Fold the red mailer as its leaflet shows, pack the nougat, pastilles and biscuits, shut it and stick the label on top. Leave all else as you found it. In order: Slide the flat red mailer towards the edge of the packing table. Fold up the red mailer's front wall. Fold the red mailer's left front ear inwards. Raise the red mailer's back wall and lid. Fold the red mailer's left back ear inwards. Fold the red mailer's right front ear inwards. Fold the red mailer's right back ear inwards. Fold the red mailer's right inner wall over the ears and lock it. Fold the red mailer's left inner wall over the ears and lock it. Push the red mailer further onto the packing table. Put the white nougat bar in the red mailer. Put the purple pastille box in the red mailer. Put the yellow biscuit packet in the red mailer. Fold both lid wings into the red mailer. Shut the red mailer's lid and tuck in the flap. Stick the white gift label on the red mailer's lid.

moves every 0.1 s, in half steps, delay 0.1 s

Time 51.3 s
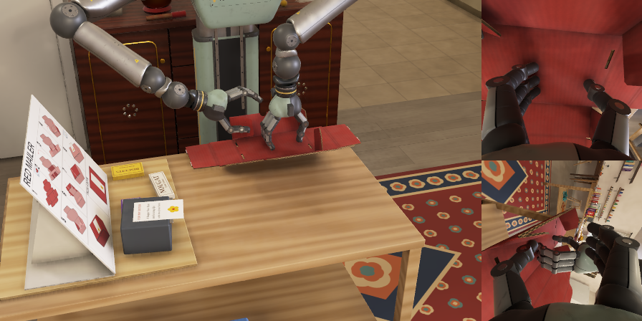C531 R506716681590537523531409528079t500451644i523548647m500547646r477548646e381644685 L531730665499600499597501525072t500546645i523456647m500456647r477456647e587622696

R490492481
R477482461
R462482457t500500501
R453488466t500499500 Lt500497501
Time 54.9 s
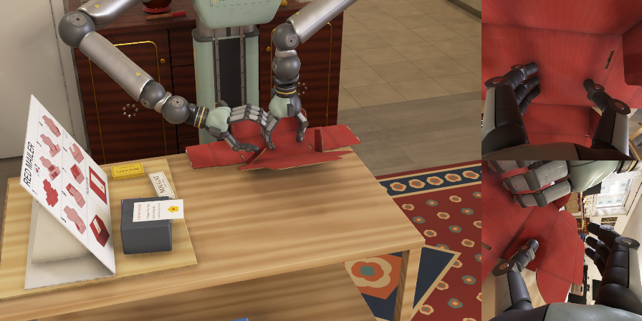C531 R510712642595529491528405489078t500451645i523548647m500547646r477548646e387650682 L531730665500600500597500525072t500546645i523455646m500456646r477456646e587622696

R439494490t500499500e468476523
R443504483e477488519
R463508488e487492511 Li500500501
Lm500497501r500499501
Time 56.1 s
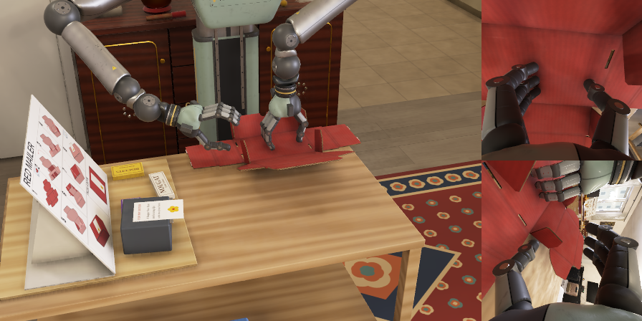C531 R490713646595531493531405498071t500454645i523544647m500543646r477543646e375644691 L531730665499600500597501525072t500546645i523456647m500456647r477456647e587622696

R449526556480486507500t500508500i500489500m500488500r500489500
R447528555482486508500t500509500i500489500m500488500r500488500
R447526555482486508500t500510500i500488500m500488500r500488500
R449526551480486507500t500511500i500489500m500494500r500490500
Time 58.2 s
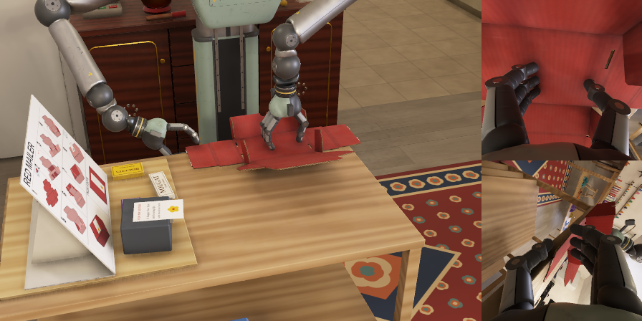C531 R462735666590544504537419546026t500477645i523522646m500521647r477521647e366643704 L531730665499600499597501525072t500546645i523456646m500456647r477456647e587622696

R504454505492492498500
R509448505487490495500
R514438508481486489500
R520434509479484485500
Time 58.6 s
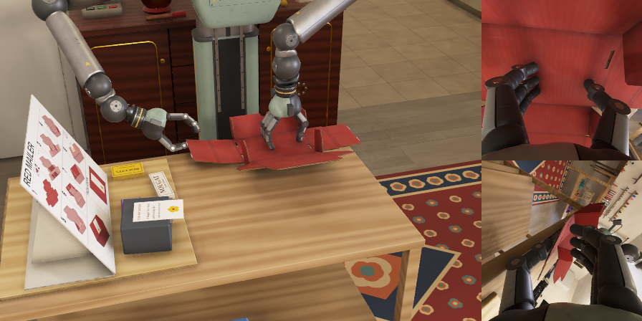C531 R463725667591542506533422553027t500476645i523522646m500521647r477521647e363639708 L531730665499600499597501525072t500546645i523456646m500456647r477456647e587622696

R531436511481484482500
R540444514486486480500
R548448514490488481500t500502500
R550454513494490483500 Li500502500
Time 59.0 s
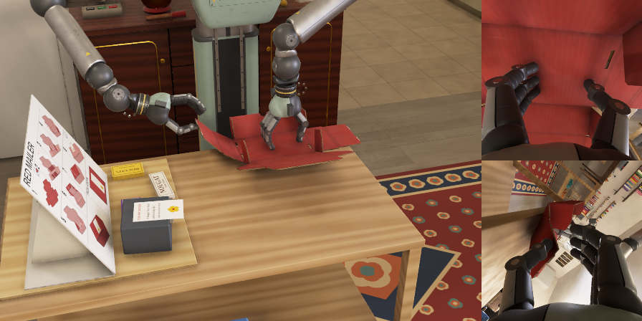C531 R469711669594531511517427567028t500476645i523522646m500521647r477521647e362637710 L531730665499600499597501525072t500546645i523456646m500456647r477456647e587622696

R556464512498492483500e514500471
R559474509505492484500t500502499e522508462 Lr500497500
R560480507509494484500e525516461
R559486509514496487500
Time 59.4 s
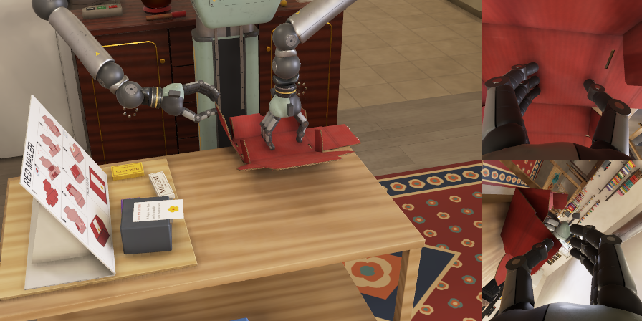C531 R481702672597519517503427568026t500477645i523522646m500521647r477521647e365638704 L531730665499600499597501525072t500546645i523456646m500456647r477456647e587622696

R556492503527498493500 Li500502501
R552500498539500500500 Lm500499501
R543506493547502507500
R534510490549504515500
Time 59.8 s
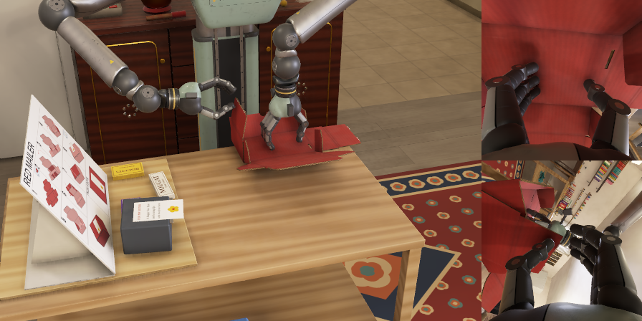C531 R493700672597510521498415552025t500478644i523522646m500521647r477521647e371643696 L531730665499600499597501525072t500546645i523456647m500456647r477456646e587622696

R522514485548504521500t500499501
R513518482544504523500t500498501
R500524477536506526500 Lt500494501
R490530473526504527500t500497501
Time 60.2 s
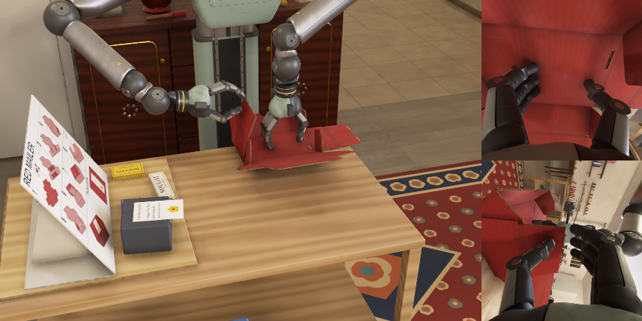C531 R498702670596516523512403519024t500479644i523522646m500521647r477521647e375645692 L531730665499600500597501525072t500546645i523456647m500456647r477455646e587622696

R486536476512502523500e513484482 Lr500498501
R488540477501500522500t500497501e513484482 Lm500499500
R494540483496500523500 Lt500494500
R501538487494500526500t500499500 Li500502500r500499500
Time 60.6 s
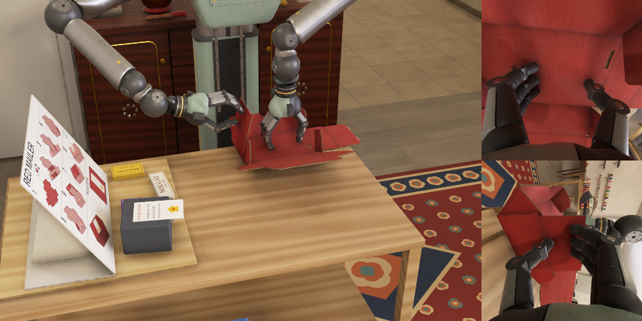C531 R495710664592530524529405508027t500477645i523522646m500521647r477521647e377642689 L530730665500600500597501525072t500546645i523456647m500456647r477455647e587622696

R508534491491500536500t500501499m500500499
R516528493488502544500
R519524495487500550500t500501500m500501500 Lr500500501
R517520498489500547500
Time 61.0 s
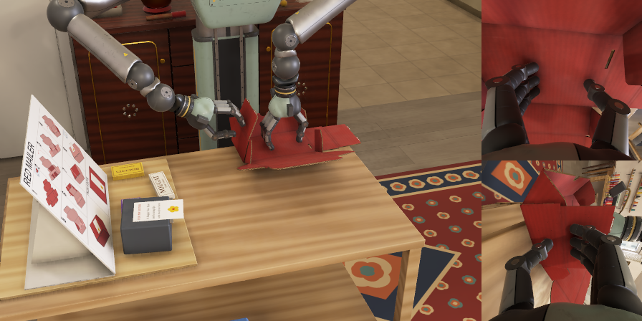C531 R495717662582554521552416513026t500477645i523522646m500521646r477521647e381638684 L530730665500600500597500525072t500546645i523456646m500456646r477455646e587622696

R505506499497500512500i500500501e512486488
R492496498506500474500
R479492497509500457500 Lt500494500r500501501
R469492494510500455500
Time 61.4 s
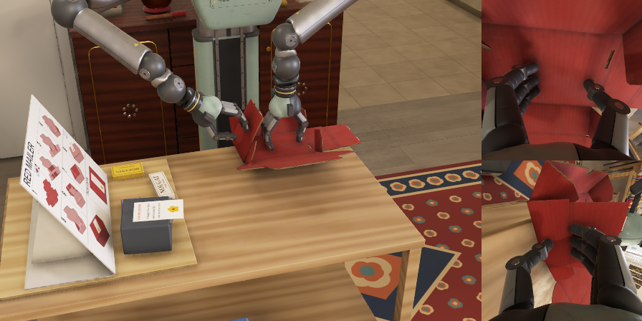C531 R496719661576562520560421515027t500477645i523521646m500521646r477521647e383637682 L531730665500600499597501525072t500546645i523456646m500456646r477455647e587622696

R457500491508500463500
R445506487507500472500e480516526 Li500502501
R436506483506500482500e482504522 Lr500501501
R431504483502500489500e481494521 Lm500499501r500502500
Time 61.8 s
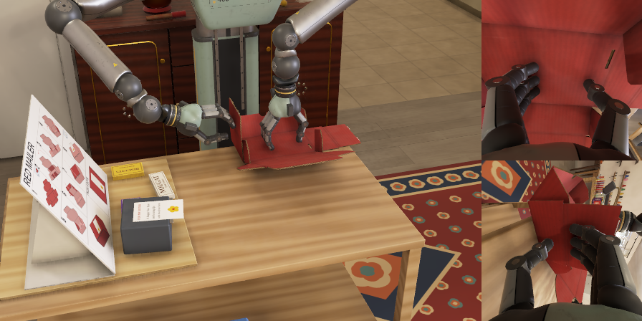C531 R487717659590537523536407509027t500477645i523521647m500522647r477521647e377642689 L530730665500600499597501525072t500546645i523456646m500456646r477455647e587622696

R428502484501500494500
R436498483
R460500489501500498500
hold
